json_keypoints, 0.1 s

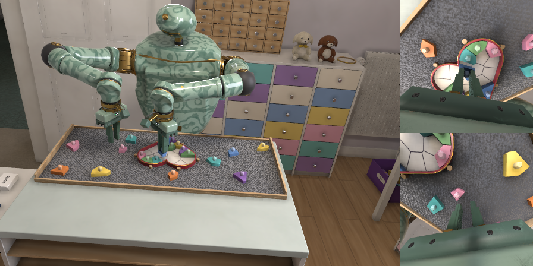R 478 -202 69, 0 0 -100, 87 -50 0, 20. L 514 -15 64, 0 0 -100, -77 -64 0, 13. Base. Camera 1533 108 734, -86 1 -51, -3 100 6
{"right": {"points": [478.1, -201.6, 189.1, 460.5, -192.0, 69.1, 495.0, -211.8, 69.0]}, "left": {"points": [513.8, -14.2, 183.8, 501.1, -25.1, 63.9, 526.3, -4.0, 63.8]}, "base": [0.0, 0.0, 0.000]}

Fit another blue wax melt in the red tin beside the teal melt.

{"right": {"points": [478.4, -201.4, 188.7, 460.7, -191.9, 68.8, 495.2, -211.7, 68.7]}, "left": {"points": [513.5, -15.1, 167.9, 503.3, -24.0, 47.8, 525.3, -5.6, 48.0]}}
